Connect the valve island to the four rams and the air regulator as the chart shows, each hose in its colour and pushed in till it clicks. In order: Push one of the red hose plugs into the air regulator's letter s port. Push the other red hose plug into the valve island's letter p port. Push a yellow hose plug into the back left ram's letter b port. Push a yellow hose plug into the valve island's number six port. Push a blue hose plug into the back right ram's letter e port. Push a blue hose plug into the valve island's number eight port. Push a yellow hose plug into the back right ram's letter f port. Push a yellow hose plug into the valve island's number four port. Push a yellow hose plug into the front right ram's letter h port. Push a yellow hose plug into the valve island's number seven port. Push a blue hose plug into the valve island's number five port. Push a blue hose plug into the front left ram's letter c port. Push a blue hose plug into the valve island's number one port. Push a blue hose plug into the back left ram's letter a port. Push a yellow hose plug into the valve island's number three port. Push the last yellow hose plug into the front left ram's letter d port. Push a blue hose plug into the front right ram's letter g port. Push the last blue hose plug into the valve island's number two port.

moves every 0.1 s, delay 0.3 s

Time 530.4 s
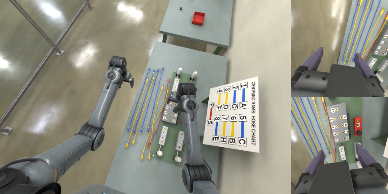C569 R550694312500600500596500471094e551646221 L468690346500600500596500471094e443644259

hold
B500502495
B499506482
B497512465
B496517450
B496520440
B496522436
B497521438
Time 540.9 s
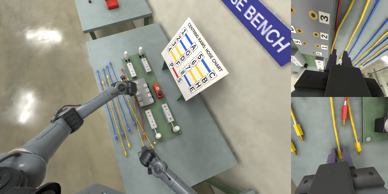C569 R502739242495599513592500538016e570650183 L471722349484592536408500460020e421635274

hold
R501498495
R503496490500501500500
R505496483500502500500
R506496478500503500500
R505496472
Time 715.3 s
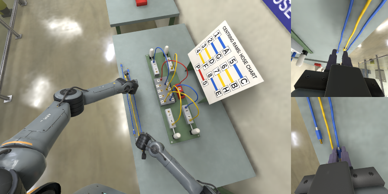C569 R498734260497599514597500523014e565651197 L473722366486579560403500477019e427621290

R508503458 L500500496
R507505465 L501500495
R505506476 L502500495
R503507485 L501500495
R502507492 L501500494
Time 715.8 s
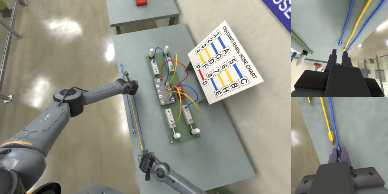C569 R503734235497599513597500523014e580648188 L473722365486579560403500477019e426621290

R501506496500500500514 L501500494
R501504498500500500506
R500501499
R500500500 L500500500
hold
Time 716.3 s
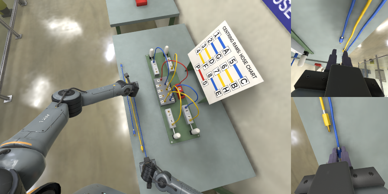C569 R505738227497599514597500523014e583647187 L474722362486579560403500477019e425622289

hold
R500499500 L500500499
R499494500499500500500 L501500494
R499489501497500499500 L502500489
R499486502491500498500 L502500489
R498484503486500497500 L502500492
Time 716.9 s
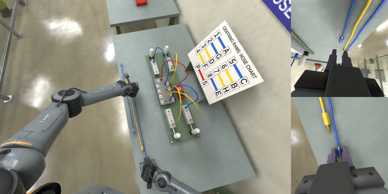C569 R505738226497599513597500523020e583647187 L474722361486579560403500477019e425622289

R499485503484500496500 L501500495
R500487504483500495500 L501500495
R500488505483500495500 L501500495
R498489506483500496500 L501500496
R498491506485500496500 L501500497
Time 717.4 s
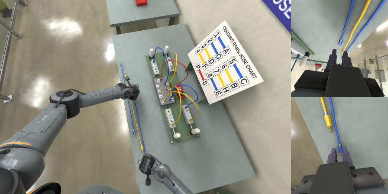C569 R504730228501600495597500523020e569649175 L475722357486579560403500477019e423622288

R498492506487500497500 L501500497
R499494505490500497500
R499496504493500498500 L500500499
L500500499
R499499501
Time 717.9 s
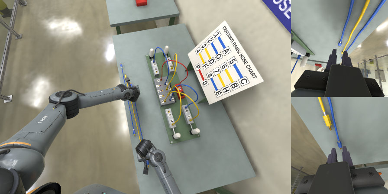C569 R504725230507594466597501522020e543651175 L476722354486579560403500477019e422622288

hold
R500500500
R500501499499500500500 L499501502
R501508494495500499500 L497510511502500501500
R502516490492500498500 L495519520505500502500
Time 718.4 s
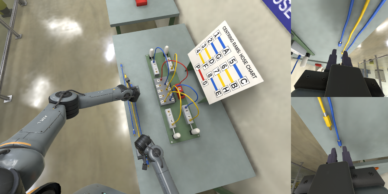C569 R504724231509591460597500522020e540651178 L476722354486579560403500477019e422623288

R503519489490499497500 L495523524506500501500
R503518489490499497500 L495522523506501501500
R501515492492500498500 L495517516505501501500
R501511495494500499500 L499511507504500501500
R500508498 L500508501
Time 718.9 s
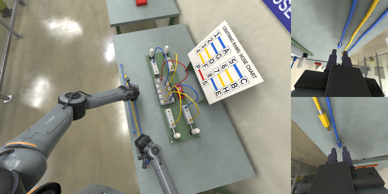C569 R504730228512586451597500523020e538651182 L474729361485575564403500477019e430625287

R500506500 L501506500501500500500
R500504500 L500505500
R500503500 L500504500
R500502500
hold
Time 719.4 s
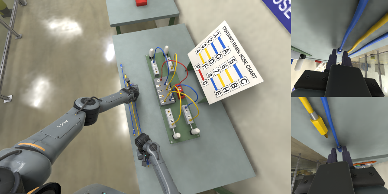C569 R505736225514581443597500523020e536651187 L473735366484571569403500477019e442629283

hold
R500500500500500500480 L499500500500500500480
hold
L500500500
hold
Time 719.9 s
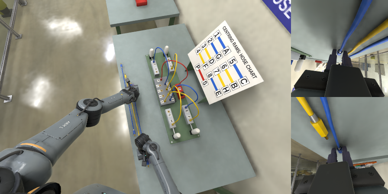C569 R505737225514581443597500523020e536651188 L473736366484571569403500477019e443629282

hold
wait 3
R501495501504500501500 L500492499495500499500
R501488502510500502500 L499483498490500498500
R501480503514501503500 L497472500487497496500
R503474504515502503500 L497465500485494495500
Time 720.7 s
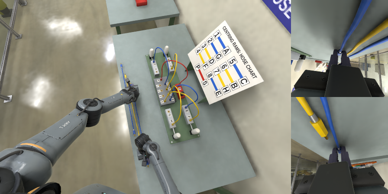C569 R505737225514581443597500523014e536651188 L472736366484571569403500477013e443629282

R504472508514503503500 L498461502485490495500
R503472512513504503500 L496463504486487495500
R503473516512505502500e507498487 L496466506488486494500
R503474518511506501500 L495468507490485493500
R502474521511505501500 L495467509491485493500
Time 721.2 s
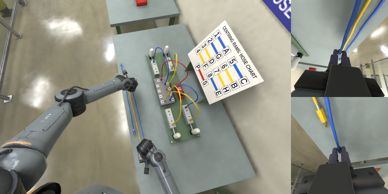C569 R506725228508593464598500521014e544651173 L471721365485586549405501469013e428620290

R502473524511505501500 L495467511491485492500
R502472528511505501500 L495467512492485491500
R502472530511505501500 L496467513493485490500
R502472531511505501500 L497467514494486489500
R502472533511505501500 L497468515495486488500
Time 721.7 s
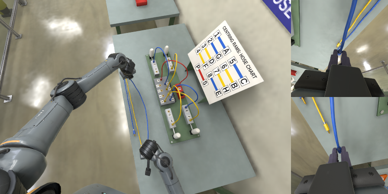C569 R507710238502599485599499511014e549650169 L469703370487595528417505444013e429614295

R502473535512505500500 L497469517496486488500
R502473536512505500500 L497469519498487487500
R504474537511505499500 L499470520500487487500
R503475538511505499500 L498471520500487487500
R503475539512505499500 L500472521501487486500
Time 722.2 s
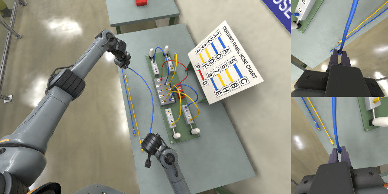C569 R508694256501600506600499501014e553652176 L467685378502599517438514423013e432604301

R504475540512505499500 L501472522503487486500
R504477540512505499500 L501474521504488486500
R503478541512505499500 L503474522505488486500
R504478542513505498500 L505476521505488487500
R505479542513505498500 L506477519505488487500
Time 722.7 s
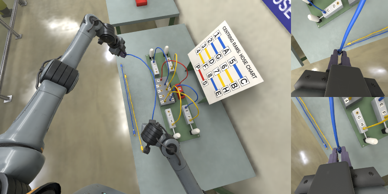C569 R510680277504596528600498491014e559652193 L467669389523595521465528411013e429596304

R506480543513505498500 L508479517505487487500
R505481543514506497500 L510481514504487487500
R504483544515506497500 L513483511503487486500
R504485544514506496500 L514485509501487486500
R503487541513506496500 L515488505499487487500
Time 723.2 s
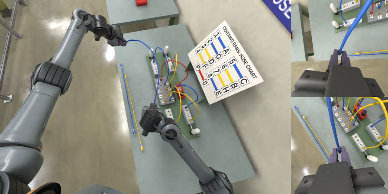C569 R513669300511586549598498480014e570646216 L469656400538585537495542409013e423598303

R502488538513505496500 L516491504498487487500
R503491535512505497500 L516493503497487487500
R502493532510505497500 L515496501495487487500
R501494529507505497500 L514497502494487488500
R501495525505505498500 L513498503493487490500
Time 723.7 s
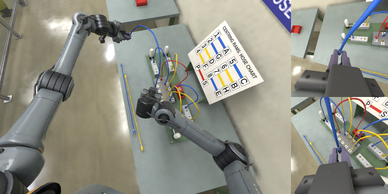C569 R515661324524569568595498468014e579627242 L477648404548573548528539412013e423606299

R502497522503505499500 L512498504491486491500
R502498521501504500500 L511499505491486492500
R501499518500503500500 L510499506491489493500
R502499515500503500500 L509500506492492493500
R501499512 L507500505493495494500
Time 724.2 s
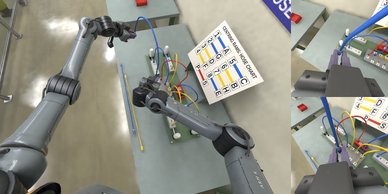C569 R516658339535559573591498459014e575616254 L485646406550569552557519420013e428609298

R502500509 L506501503495498496500
R501500505
hold
L500500500500500500500
hold
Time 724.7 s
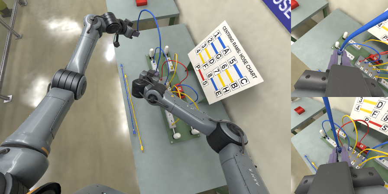C569 R517657347537559572589498455014e570615256 L489646408551571549568501427013e434604301

hold
hold
hold
B502496500
B507488500
